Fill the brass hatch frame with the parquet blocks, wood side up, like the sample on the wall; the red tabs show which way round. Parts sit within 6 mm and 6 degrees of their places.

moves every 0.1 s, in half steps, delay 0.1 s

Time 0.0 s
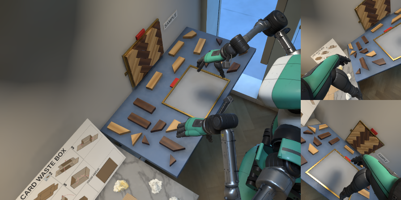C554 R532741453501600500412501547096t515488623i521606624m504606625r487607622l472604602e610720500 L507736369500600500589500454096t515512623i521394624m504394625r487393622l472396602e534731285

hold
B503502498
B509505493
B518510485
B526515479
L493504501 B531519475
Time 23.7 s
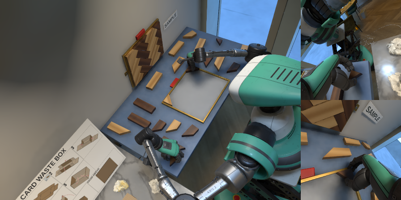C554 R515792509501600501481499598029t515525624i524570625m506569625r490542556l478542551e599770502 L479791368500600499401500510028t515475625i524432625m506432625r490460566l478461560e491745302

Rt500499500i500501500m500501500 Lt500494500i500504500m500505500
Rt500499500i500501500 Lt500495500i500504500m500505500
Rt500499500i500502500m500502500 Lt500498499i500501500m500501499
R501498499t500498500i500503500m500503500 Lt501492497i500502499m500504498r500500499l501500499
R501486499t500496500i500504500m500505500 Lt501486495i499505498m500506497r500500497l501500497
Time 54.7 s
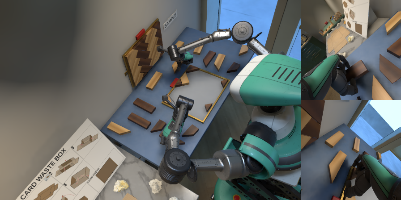C554 R503786510499600497553503585030t516516607i516579608m506543574r490539564l478539559e571716486 L479785394500600499569501572022t517479607i517428608m506456566r490460558l479460553e485717331

R499500564499434501500r500501501 L519492583500568500500e502488541
R498494562499432504500r500500501e563512542 L519494592500572500500e502486541
R501498559499432501500r500500501e561524540 L522500592501574499500m500499499r500499499l500499499e502490538
R499498561499434501500e555524535 L522502595501576499500
R498500562499434501500e550518526 L521502593501576499500
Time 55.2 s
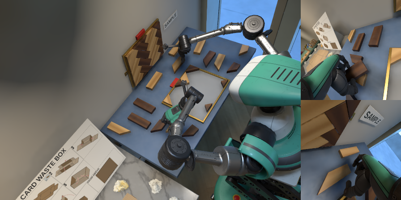C554 R503786527502600494494506600030t516516607i516579608m506544574r490540566l479540559e587721497 L484784417500600498598500517022t517479607i517428608m506456563r490459557l478459551e485714342

R498502562499432501500 L521502593501574499500r499498499
R498502562497432500500 L521500593504574499500
R499504561497434500500 L521500593503576497500
R499508558499440501500 L519500592501576499500e496514524
R498514551499446501500 L519502592503576500500e497514528
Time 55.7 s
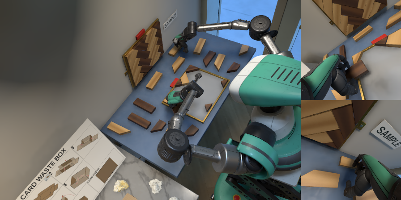C554 R503787543506600494438509578030t516516607i516579608m506544574r490540566l479540559e597727503 L489784441500600498587499451023t517479607i517428608m506455563r490457556l478458551e485716350

R499516538500458500500 L521502593504574499500e497518534
R500514525500472500500 L521504593503574497500
R500508514500484500500 L516508586503570497500
R500504506500492500500 L515510576503560497500
L510510558504546499500
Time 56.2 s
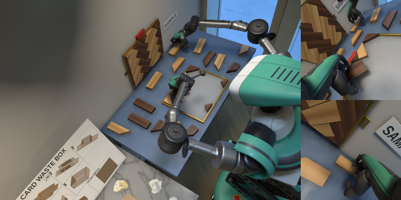C554 R503790551508600495418509557030t516516607i516579608m506544574r490540566l479540559e596734504 L494786465500600498539498408023t517479607i517428608m506455563r490457556l478458551e484721360

L509508540503532500500
L504506521501518499500
R500498500 L501502510501508499500
hold
hold
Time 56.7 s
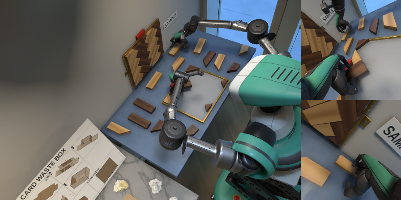C554 R503790551508600495418509557030t516516607i516579608m506544574r490540566l479540559e595734504 L496787473500600499518499402023t517479607i517428608m506455563r490457556l478458551e484727367

hold
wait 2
R503508500 L497506497503500500500
R504516501501500501500 L496512496504502499500
R504518501 L497518497e497504494
R503516500 L499516499503500500500
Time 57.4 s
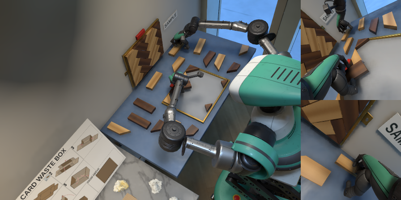C554 R503793551508600496418509557030t516516607i516579608m506544574r490540566l479540559e596735504 L495789472501600501518500402023t517479607i517428608m506455563r490457556l478458551e484728366

R501512499 L500514500
L500512500
R508504494 L499508501
R517504489
R523502486e527486504 L500500503
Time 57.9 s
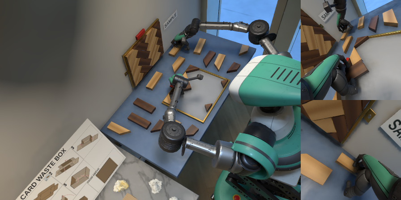C554 R504794550507600496418508557031t516516607i516579607m506544574r490540566l479540559e597735505 L495793473501600502518502402023t517479607i517428608m506455563r490457556l478458551e483729366

R523502486e524488504 L500498503
R515494490 L499498504
R504486496i500499501
R494486503501500501500i500499500
R486492509503500503500 Lt500482493
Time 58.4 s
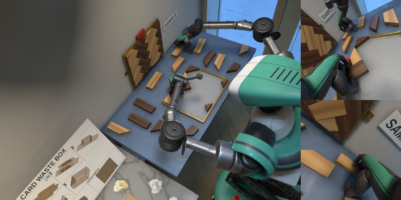C554 R507793548507600496418508557030t516516607i516579608m506544574r490540566l479540559e602733506 L495793473501600501518501402023t517479607i517428608m506455563r490457556l478458551e483730366

R479496516504500507500
R473496519506500508500
R476496516506500508500
R485498510
R492498506503500503500
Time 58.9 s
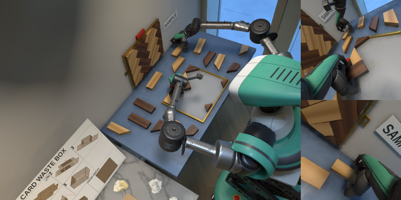C554 R502792552502600500418501557030t516516607i516578608m506544574r490540566l479540559e599734505 L495793473501600502518501402023t517479607i517428608m506455563r490457556l478458551e483730366

hold
hold
hold
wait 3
R497506500 L500500500t500491497i502509497
R497514500 Lt500501500i500501500
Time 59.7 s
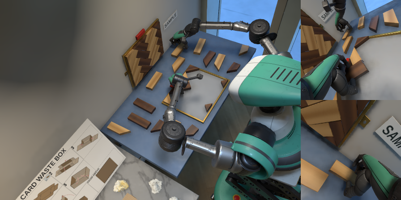C554 R501792553501600501418500557030t516516607i516578608m506544574r490540566l479540559e598735505 L495793473501600502518501402023t517479607i517428608m506455563r490457556l478458551e483730366

R497518500 Li500499500
R500518500 Lt499502500i499498500
R500512500 L501492499t499503500i499496500
R500508500 L499482496t499503500i499496500
L481474485499494499500t499504501i499495500m500501504r500502504l501502502
